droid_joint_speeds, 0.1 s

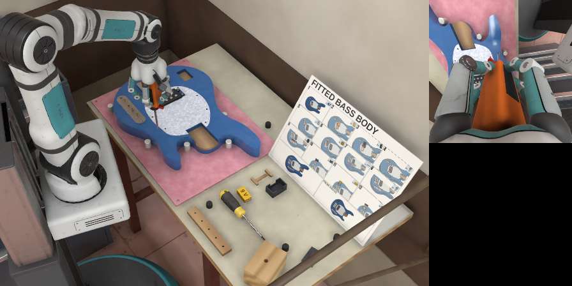R joints -39 -9 133 3 56 -95, 318 227 238, -2 3 -100, -69 73 4, 36, tips 0 -30 145, 25 -10 146, 15 20 145, -9 22 144, -26 -6 145. Torso joints 665. Base. Camera 119 -973 1354, 21 64 -74, 94 -33 -2

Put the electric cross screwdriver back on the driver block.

[0.70, -0.23, 0.21, -0.05, 0.02, -0.51, 0.86, 0.000, 0.000, 0.000, 0.000, 0.000, 0.000, 0.000, 0.000, 0.000, 0.000, 0.000, 0.000, 0.000, 0.000, 0.000, 0.000, 0.000, 0.000, 0.00]
